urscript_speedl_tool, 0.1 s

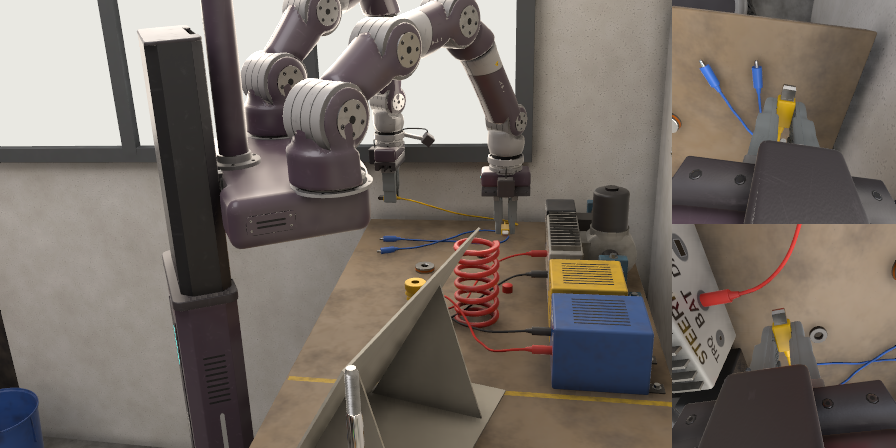R 309 578 1478, 0 100 0, -98 0 19, 16. L 91 570 1699, 0 100 0, 31 0 95, 16. Base. Camera 1450, -2 35 94, 100 7 0

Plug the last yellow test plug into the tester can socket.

speedl(in_tool([-0.003, 0.006, -0.100, -0.01, 0.01, -0.26]), a=5) # right
rq_move(255) # right
speedl(in_tool([-0.040, 0.008, -0.090, 0.04, 0.01, 0.13]), a=5) # left
rq_move(254) # left
set_base([0.000, 0.000, 0.00])
